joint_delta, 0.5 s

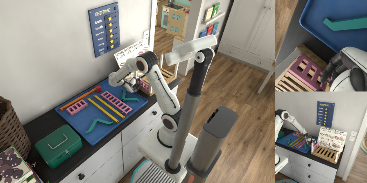R joints 3 35 105 138 -72 150, 555 -279 95, -4 -100 -4, -3 4 -100, 6, tips 25 47 154, 25 87 157, 9 62 103, -14 58 92, -31 56 81. Torso joints 571. Base. Camera -237 675 1086, 49 -57 -67, -75 -66 2

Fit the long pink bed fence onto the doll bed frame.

R479455533464496482501t500500500i500499500m500500503r500500501l501499503 B500500500
